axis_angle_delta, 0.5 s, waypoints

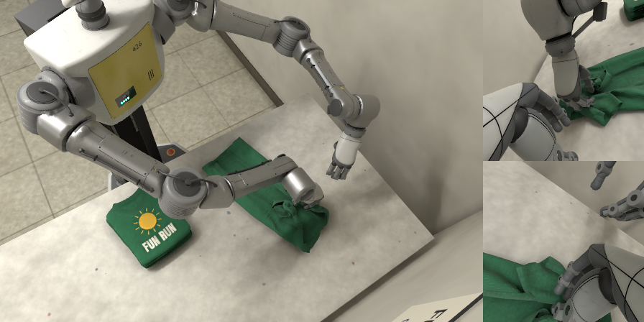R 688 122 38, -12 -21 -97, 48 84 -24, 11, tips 16 36 134, 25 64 135, 7 64 135, -11 65 132. L 718 255 142, -3 9 -100, -34 94 9, 38, tips 14 -24 134, 25 -77 136, 7 -78 135, -12 -78 131. Base. Camera 748 -370 1165, -25 39 -89, 81 58 3

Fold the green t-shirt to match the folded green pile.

right position: 0.1 0.3 0.2; gripper: 2.2; thumb: -0.1 -0.6 0.0; index: 0.0 0.7 0.0; middle: 0.0 0.7 0.0; ring: 0.0 0.8 0.0
left gripper: 3.7; thumb: 0.0 0.0 0.0; index: 0.0 0.0 0.0; middle: 0.0 0.0 0.0; ring: 0.0 0.0 0.0
base: 0.0 0.0 0.0
